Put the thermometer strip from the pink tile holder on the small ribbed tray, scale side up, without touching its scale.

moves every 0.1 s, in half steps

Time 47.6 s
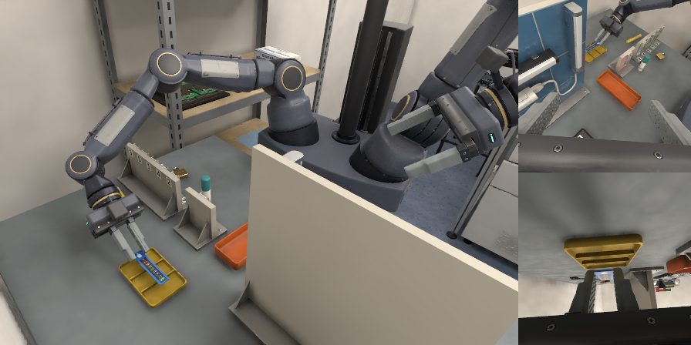C535 R444648372561557445567500574021e444575461 L561570368421561510506492599110e631506432

R502498500
hold
hold
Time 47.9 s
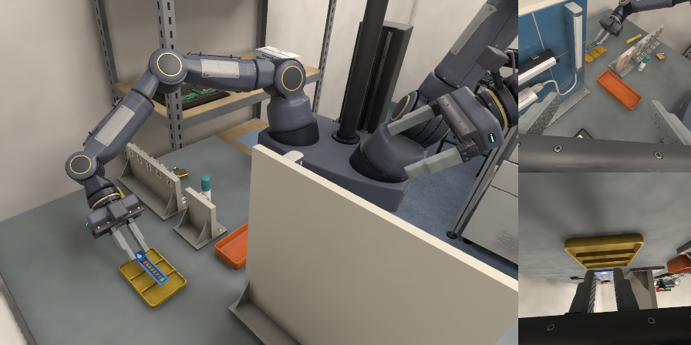C535 R444648371561557445567500574021e444575461 L561570368421561510506492599110e631506432

R501508504500502500500
R501520506500504500500
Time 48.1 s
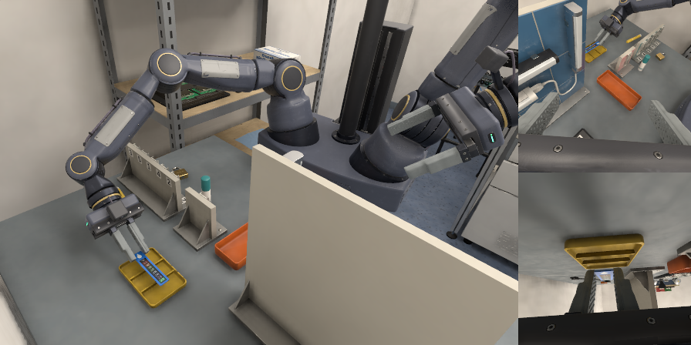C535 R444648371561557444567500574021e444575461 L561570368421561510506492599110e631506432

R501524504
R503520503
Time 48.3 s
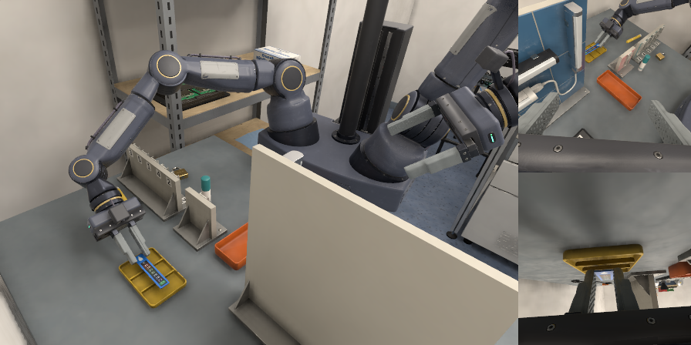C535 R444651372560557444568500573021e444577462 L561570368421561510506492599110e631506432

R502514501
R500508502
